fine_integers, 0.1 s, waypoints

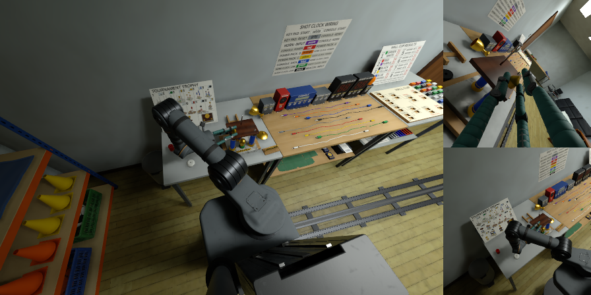R 507 -73 976, 22 -97 -9, 2 -9 100, 32. Base. Head -17 56. Camera 8 148 1613, 53 -16 -83, -29 -96 0
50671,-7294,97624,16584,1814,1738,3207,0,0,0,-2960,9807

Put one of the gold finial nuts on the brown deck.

50738,-7419,97124,16636,1732,1795,2833,0,-1,-2,-3037,9802
